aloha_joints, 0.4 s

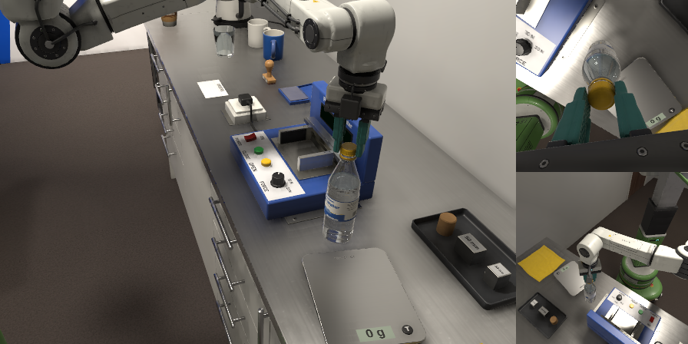R joints 42 106 97 89 74 84 -133, 440 -588 220, 0 -1 -100, 6 -100 1, 31. Torso joints 482. Camera -306 -769 684, 73 36 -57, 45 -89 1
[0.740, 1.845, 1.690, 1.545, 1.295, 1.459, -2.313, 0.33, 0.482]

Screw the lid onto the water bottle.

[0.734, 1.780, 1.666, 1.549, 1.352, 1.481, -1.629, 0.19, 0.480]
